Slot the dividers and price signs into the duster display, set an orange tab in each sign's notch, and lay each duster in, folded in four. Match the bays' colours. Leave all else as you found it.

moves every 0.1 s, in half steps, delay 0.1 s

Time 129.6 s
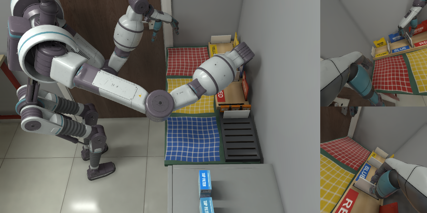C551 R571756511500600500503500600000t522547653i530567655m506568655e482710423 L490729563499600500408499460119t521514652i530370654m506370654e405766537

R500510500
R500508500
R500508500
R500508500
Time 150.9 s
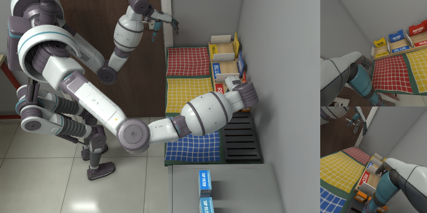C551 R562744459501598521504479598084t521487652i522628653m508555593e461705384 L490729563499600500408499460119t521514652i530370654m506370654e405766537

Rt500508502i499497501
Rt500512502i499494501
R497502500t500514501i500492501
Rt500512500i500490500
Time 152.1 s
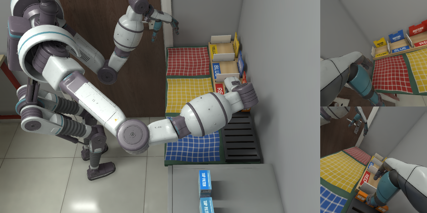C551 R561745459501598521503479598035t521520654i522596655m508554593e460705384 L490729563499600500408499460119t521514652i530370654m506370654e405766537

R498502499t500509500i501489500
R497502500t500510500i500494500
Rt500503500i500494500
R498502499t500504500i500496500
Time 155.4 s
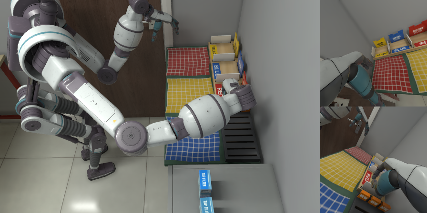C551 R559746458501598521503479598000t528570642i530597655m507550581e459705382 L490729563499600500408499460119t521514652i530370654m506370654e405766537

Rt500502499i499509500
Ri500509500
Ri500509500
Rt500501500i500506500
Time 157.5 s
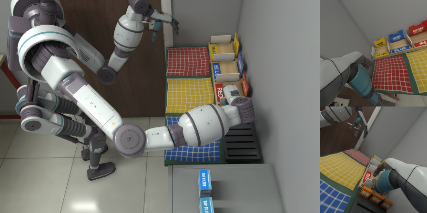C551 R560752454501595533503467595000t527570642i530611655m507550580e457709382 L490729563499600500408499460119t521514652i530370654m506370654e405766537

R503524485514500498500
R503526485513500499500
R501526488510500500500
R500526493507500500500e498512503
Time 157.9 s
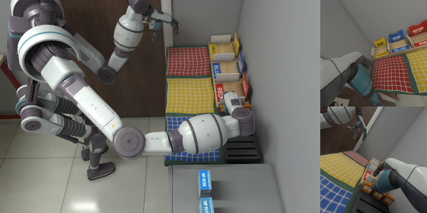C551 R560757452502591542503458591000t527570642i530611655m507550580e455713382 L490729563500600500408499460119t521514652i530370654m506370654e405766537

R500526497e502506504
R500526500
R500524503
R500520503
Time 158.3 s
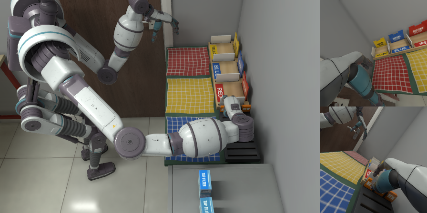C551 R560762451502590544503456590000t527570642i530611655m507550580e455715383 L490728563500600500408499460119t521514652i530370654m506370654e405766537

R501512506
R501508506t500498501
Rt499495502
Rt499495502
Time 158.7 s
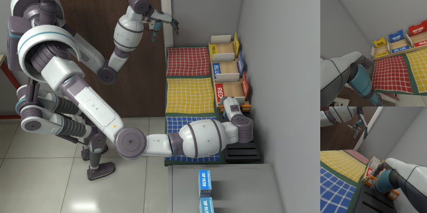C551 R561765452502590544503456590000t527569643i530611655m507550580e455717384 L490728562499600500408499460119t521514652i530370654m506370654e405766537

Rt499495502
Rt500497501
Rt503504498
R500498497t503509496
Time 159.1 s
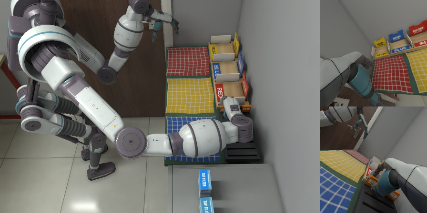C551 R561765452502590544503456590000t526564645i530611655m507550580e455717384 L490729563499600500408499460119t521514652i530370654m506370654e405766537

R499496494t501507497
Rt500506498
Rt499506498
R500500500t499505498
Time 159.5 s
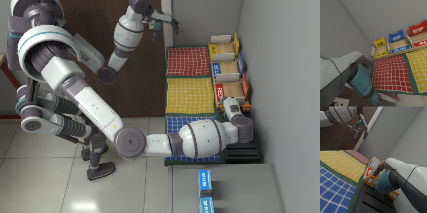C551 R560764451502590544503456590000t528571642i530611655m507550580e455717384 L490729563499600500408499460119t521514652i530370654m506370654e405766537

Rt499507497
Rt500504498i500493500
Rt501500499i501493500
Rt500497501i502495501
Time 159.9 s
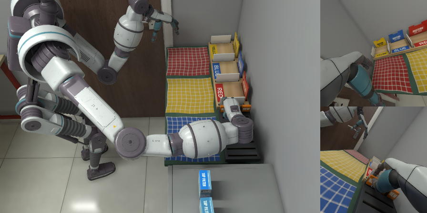C551 R560764451502590544503456590000t527573642i530608655m507550580e455717384 L490729562499600500408499460119t521514652i530370654m506370654e405766537

Rt499496501i501497501
Rt498496502i500497501
Rt500496501i500495500
Rt503498500i500495500
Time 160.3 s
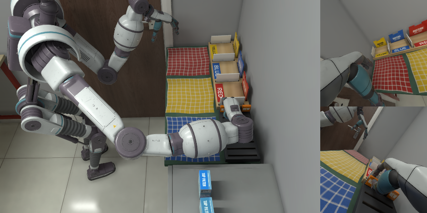C551 R561764452502590544503456590000t526569644i531603656m507550580e455717384 L490729563499600500408499460119t521514652i530370654m506370654e405766537

Rt503504497i500495500
Rt502506497i500496500
Rt500506498i500496500
Rt499505499
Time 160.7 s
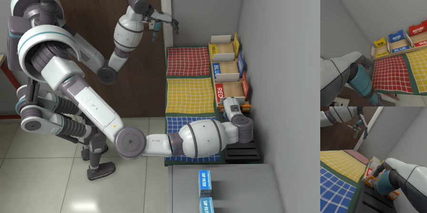C551 R561764452502590544503456590000t529571642i531598656m507550580e455717384 L490729563499600500408499460119t521514652i530370654m506370654e405766537

Rt498505499i499497501
Rt498505498
Rt498505498
R499496502497500500500t497505498
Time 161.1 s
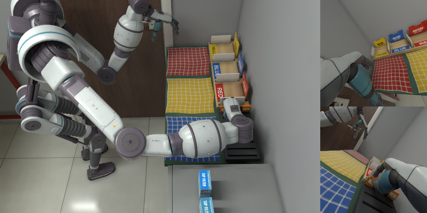C551 R560764451502590544503456590000t528572643i530599657m507550580e455717384 L490728563499600500408499460119t521514652i530370654m506370654e405766537

R499492502494500501500t498505498
R500488503493500500500
R502488501494500501500
R500488500497500500500
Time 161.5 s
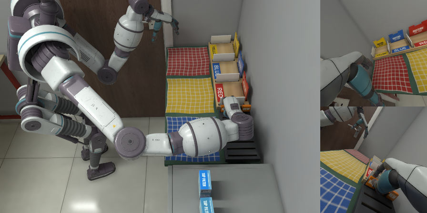C551 R560762451502591541503459591000t526572644i530598657m507550580e455715383 L490729563499600500408499460119t521514652i530370654m506370654e405766537

R499488502
R499488502497500500500
R502488501
R502488501
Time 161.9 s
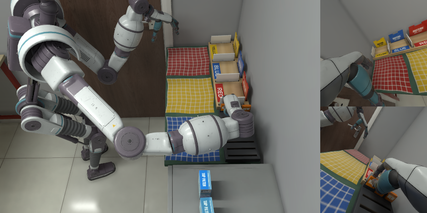C551 R560760451501592539503461592000t526572643i530598657m507550580e455714383 L490729563499600500408499460119t521514652i530370654m506370654e405766537

R500488500498500499500
R500488500
R500486500
R500488500
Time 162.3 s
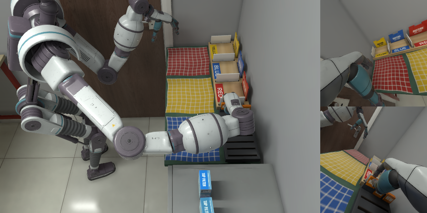C551 R561757452502592538503462592000t526572643i530598657m507550580e455712382 L490729563499600500408499460119t521514652i530370654m506370654e405766537

R500488500499500502500
R500490500
R500490500
R499494502
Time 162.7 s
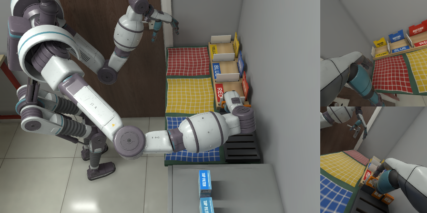C551 R561755451501593538503462593000t526572643i530598657m507550580e456711382 L490729563499600500408499460119t521514652i530370654m506370654e405766537

hold
R500500500
hold
R500498500
R500488500
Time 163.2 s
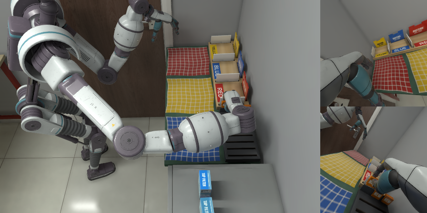C551 R560754451501593538503462593000t526572643i530598657m507550580e456711382 L490729563499600500408499460119t521514652i530370654m506370654e405766537

R500474500500502500500e498482489
R499458502498504499500
R498450506498506499500
R499454519501514498500
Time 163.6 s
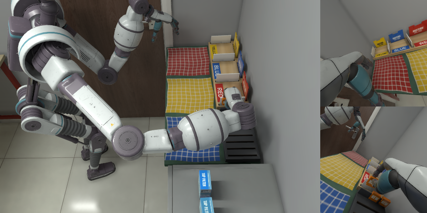C551 R560748452502593537505463593000t526572643i530598657m507550580e455708380 L490729563499600500408499460119t521514652i530370654m506370654e405766537

R500468534503520500500
R502480546503524500500
R502488553503526500500
R501490557501528498500
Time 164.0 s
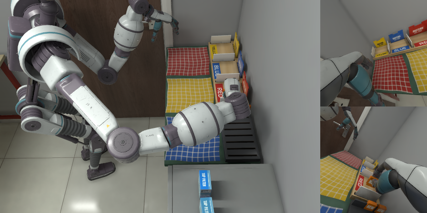C551 R561741460508593537519462591000t526572643i530598657m507550580e452705376 L490729563499600500408499460119t521514652i530370654m506370654e405766537

R501490557501528498500
R499488556502528497500
R501490554504528498500e494480488
R502490556504528498500
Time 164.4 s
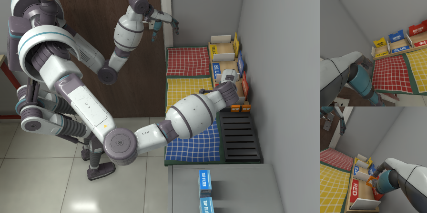C551 R561739472515593534537462585000t526572643i530598657m507550580e450703373 L490729563499600500408499460119t521514652i530370654m506370654e405766537

R501490557502528497500
R500490559501528498500
R501490557501528498500
R501488557502526497500
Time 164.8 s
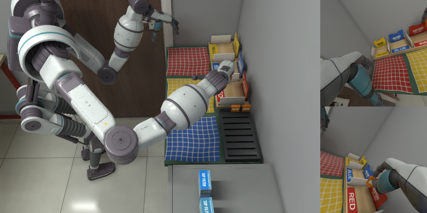C551 R562737484522592531554462575000t526573643i530598657m507550580e451699373 L490729563499600500408499460119t521514652i530370654m506370654e405766537

R500490559502526497500
R500490559501528498500
R503490558501528498500
R506492563502528497500
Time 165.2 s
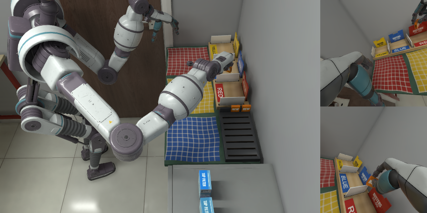C551 R563735495529592527567460563000t526572643i530598657m507550580e455702377 L490729563499600500408499460119t521514652i530370654m506370654e405766537

R509496567502528497500e532548555
R511498571500528497500e537552565
R512498572500528497500e540556578
R512502577501530498500e539560587
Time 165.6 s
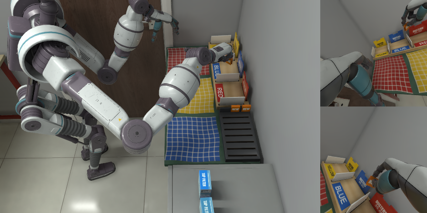C551 R565734510535591522578459548000t526573643i530598657m507550580e461711388 L490728563499600500408499460119t521514652i530370654m506370654e405766537

R512500577501530496500e539556594
R512502577501528496500e538550598
R513502575500528497500
R513500575500528497500
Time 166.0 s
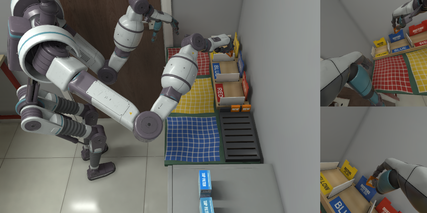C551 R567734525540590516585457530000t526573643i530598657m507550580e469723407 L490729563499600500408499460119t521514652i530370654m506370654e405766537

R512502577500528497500
R513502578500530497500
R513502578500530497500e528516616
R512502577500528497500
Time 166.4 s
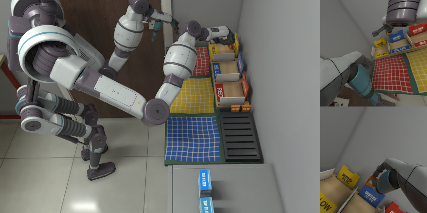C551 R570734541543590508589456511000t526573643i530598657m507550580e476730430 L490729563499600500408499460119t521514652i530370654m506370654e405766537

R513502575500528497500
R513502575498528499500
R516504575498526499500
R525512569500520497500e509486602
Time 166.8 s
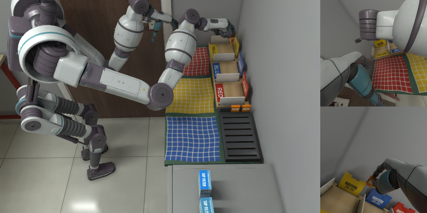C551 R573734557544590500589456493000t526573643i530598657m507550580e480732454 L490729563499600500408499460119t521514652i530370654m506370654e405766537

R535522561500514497500
R540524551
R537528541
R531522529
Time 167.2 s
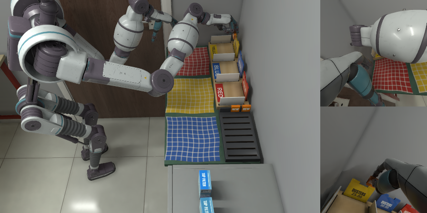C551 R581738569545589496588455486000t526573643i530598657m507550580e481729473 L490729563499600500408499460119t521514652i530370654m506370654e405766537

R522518521
R512510511
hold
R500500500500500500500
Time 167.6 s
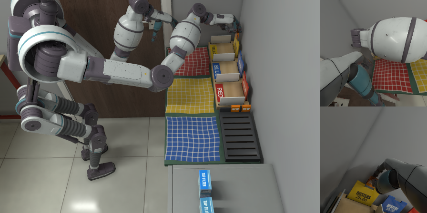C551 R585741573545589496588455486000t526573643i530598657m507550580e481728479 L490729563499600500408499460119t521514652i530370654m506370654e405766537

hold
R500500500
R501502498
R504502498
R504504498500502500500
R504502498
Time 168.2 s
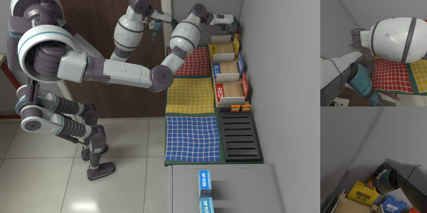C551 R585741572545589495588455486000t526573643i530598657m507550580e481728479 L490729563499600500408499460119t521514652i530370654m506370654e405766537

R503504500500502500500
R503504500
R500504500
R500504500
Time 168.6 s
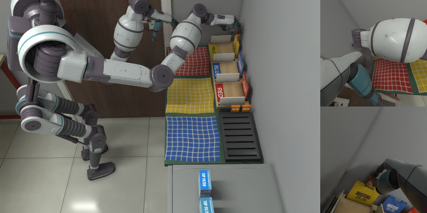C551 R586742572545589495588455484000t526573643i530598657m507550580e481728480 L490729563499600500408499460119t521514652i530370654m506370654e405766537

R500506500
R500506500
R500506500
R500506500
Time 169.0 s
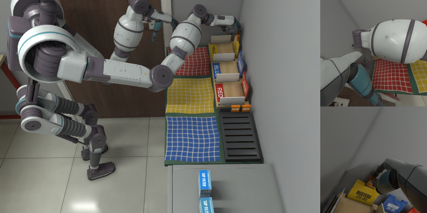C551 R586743572545589495588455484000t526573643i530598657m507550580e480728480 L490729563499600500408499460119t521514652i530370654m506370654e405766537

R500506500e502498497
R500506500e503496495
R501506498
R500504500
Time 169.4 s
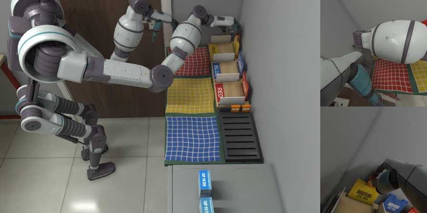C551 R586745572545589495588455484000t526573643i530598657m507550580e481728479 L490729563499600500408499460119t521514652i530370654m506370654e405766537

R498504499
R498504499
R500506500
R500506500
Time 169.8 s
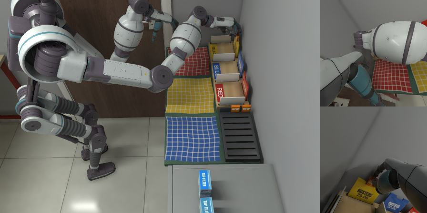C551 R586746572545589495588455484000t526573643i530598657m507550580e480729479 L490729563499600500408499460119t521514652i530370654m506370654e405766537

R500506500
R500506500
R500506500
R500506500
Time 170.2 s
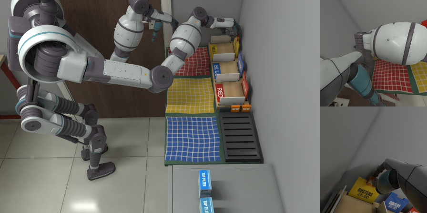C551 R586747572545589495588455484000t526573643i530598657m507550580e480729479 L490729563499600500408499460119t521514652i530370654m506370654e405766537

hold
hold
hold
R500502500
R500504500
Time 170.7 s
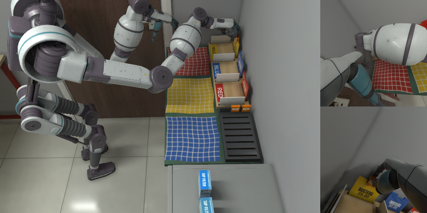C551 R586748572545589495588455484000t526573643i530598657m507550580e480729479 L490729563499600500408499460119t521514652i530370654m506370654e405766537

R500506500
R497506500
R497506500
R500506500
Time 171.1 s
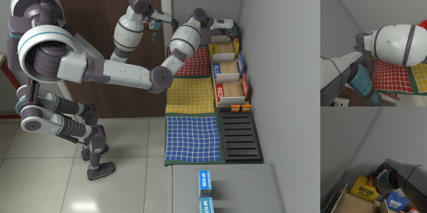C551 R585749572545589495588455484000t526573643i530598657m507550580e480730479 L490729563499600500408499460119t521514652i530370654m506370654e405766537

R500506500
R500506500
R500506500
R500504500
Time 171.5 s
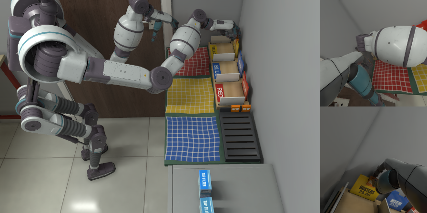C551 R585750572545589495588455484000t526573643i530598657m507550580e479731479 L490729563499600500408499460119t521514652i530370654m506370654e405766537

R499504502
R499506502
R500506500
R500506500
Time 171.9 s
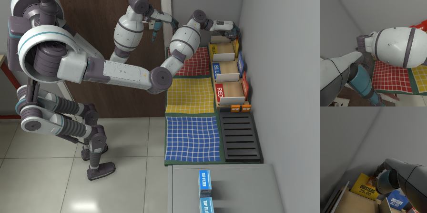C551 R585752572545589495588455484000t526573643i530598657m507550580e479731479 L490729563499600500408499460119t521514652i530370654m506370654e405766537

R498506499
R498506499
R500504500
hold
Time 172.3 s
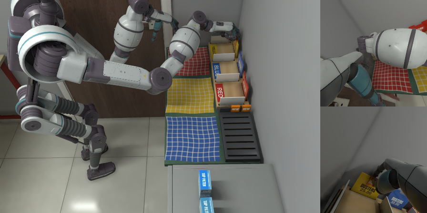C551 R585753572545589495588455484000t526573643i530598657m507550580e479732479 L490729563499600500408499460119t521514652i530370654m506370654e405766537

hold
hold
Rt498496502i500506500
Rt497494503i500507500
Rt497493504i500507500
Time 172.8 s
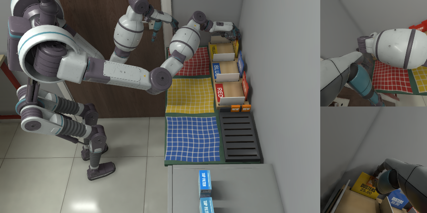C551 R585753572545589495588455484000t525571644i530601657m507550580e479732479 L490729563499600500408499460119t521514652i530370654m506370654e405766537

Rt498497501i500502499
Ri500502499
Rt500501499i500503499
Ri500501499
Ri500501499
Ri499501499
Ri499498500
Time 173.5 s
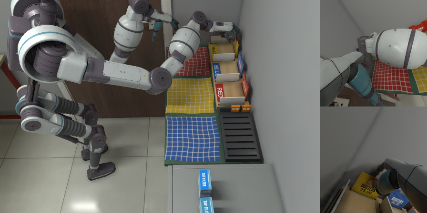C551 R585753572545589495588455484000t524567646i530606655m507550580e479732479 L490729563499600500408499460119t521514652i530370654m506370654e405766537

Ri499496500
Ri500496500
R500498500t499499500i500499500
R500492500
R500486500
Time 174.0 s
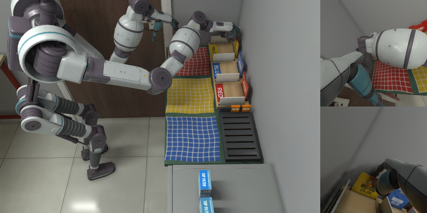C551 R585753572545589495588455484000t524567646i529602655m507550580e479732479 L490729563499600500408499460119t521514652i530370654m506370654e405766537

R500482500
R498482499
R498482499
R500484500
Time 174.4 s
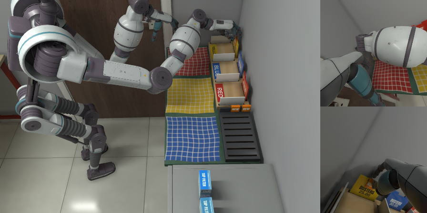C551 R585749572545589495588455484000t524567646i529603655m507550580e479731479 L490729563499600500408499460119t521514652i530370654m506370654e405766537

R500482500
R500484500
R500490500
hold
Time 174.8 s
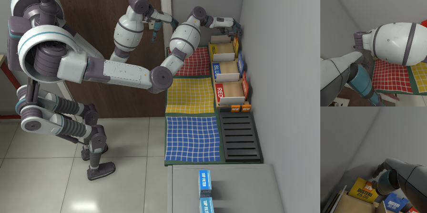C551 R585746572545589495588455484000t524567646i529603655m507550580e480730479 L490729563499600500408499460119t521514652i530370654m506370654e405766537

hold
R489494495e504498488
R478488487e503500475
R468480472500498500500
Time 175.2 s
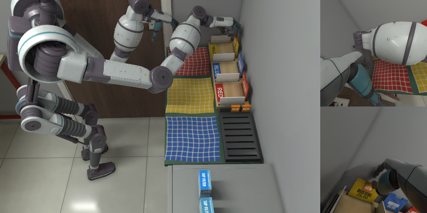C551 R584745571545589495588455484000t524567646i529603655m507550580e480729478 L490729563499600500408499460119t521514652i530370654m506370654e405766537

R465478460500496500500
R469482444499486502500
R477488425499478502500
R482494411499474502500e492506369
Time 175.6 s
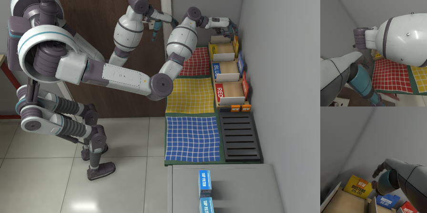C551 R577740564545589497588454489000t524567646i529603655m507550580e480732466 L490729563499600500408499460119t521514652i530370654m506370654e405766537

R484496408499470502500e487496363
R486496409499468502500e481490364
R485496411499470502500e476484368
R486498409499470502500e472476370
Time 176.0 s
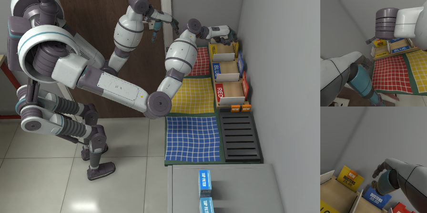C551 R573739545545589505589455508000t524567646i529603655m507550580e477732438 L491728563500600500408499460119t521514652i530370654m506370654e405766537

R488496410500468503500e468466372
R488498410500468503500e463460376
R489496409502470501500e460452381
R488496410502470501500e457442384
